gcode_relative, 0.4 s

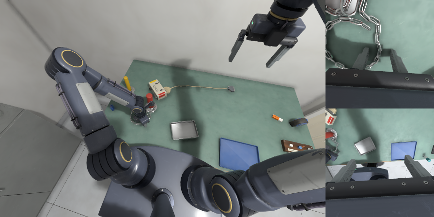R 444 -184 498, 0 0 -100, 0 -100 0, 110. L 335 221 17, 0 0 -100, -65 -76 0, 48. Base. Head 14 60. Camera 38 16 774, 49 12 -86, 24 -97 0

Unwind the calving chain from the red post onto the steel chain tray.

T1 G91 G1 X-0.4 Y-0.3 Z0.1
T2 G91 G1 X-0.2 Y-0.5 Z-6.3
